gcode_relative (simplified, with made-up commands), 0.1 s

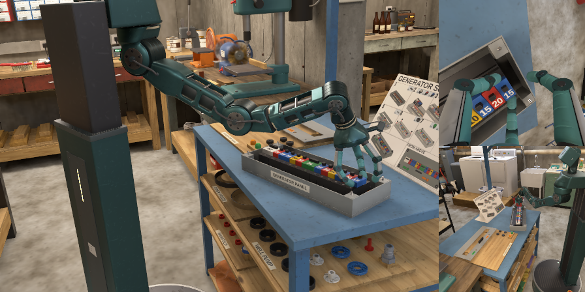R 374 -556 80, -3 -37 -93, -90 -40 19, 52, tips 0 -31 152, 34 20 153, -28 16 153. Base. Camera -604 -1105 576, 62 71 -34, 74 -67 -6

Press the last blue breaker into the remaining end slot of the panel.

G91 G1 X0.0 Y0.0 Z0.0 A0.0 B0.0 C0.0 S36.9
M100 (thumb) 0.0 -1.9 1.4
